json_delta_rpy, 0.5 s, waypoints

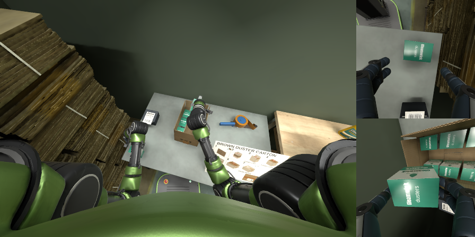R 558 -116 330, 60 -3 -80, -75 31 -58, 77, tips 0 -48 146, 12 46 147, -12 46 147. L 361 301 163, -16 10 -98, 27 96 5, 100, tips 0 59 146, 12 -58 147, -12 -57 147. Base. Head 0 60. Camera 99 1 963, 50 0 -87, 0 -100 0

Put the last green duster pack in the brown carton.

{"right": {"position": {"x": 0.1, "y": 0.3, "z": 0.4}, "rotation": {"roll": -0.1, "pitch": -0.4, "yaw": -0.6}, "grip": 0.50, "thumb": {"thumb_x": 0.0, "thumb_y": 9.7, "thumb_z": 0.0}, "index": {"index_x": 0.0, "index_y": -8.4, "index_z": -0.2}, "middle": {"middle_x": 0.0, "middle_y": -8.4, "middle_z": -0.1}}, "left": {"position": {"x": -26.5, "y": 19.5, "z": -26.6}, "rotation": {"roll": -2.2, "pitch": 2.5, "yaw": -1.9}, "thumb": {"thumb_x": 0.0, "thumb_y": 0.6, "thumb_z": -0.2}, "index": {"index_x": 0.0, "index_y": -0.2, "index_z": -0.1}, "middle": {"middle_x": 0.0, "middle_y": -0.4, "middle_z": -0.1}}}
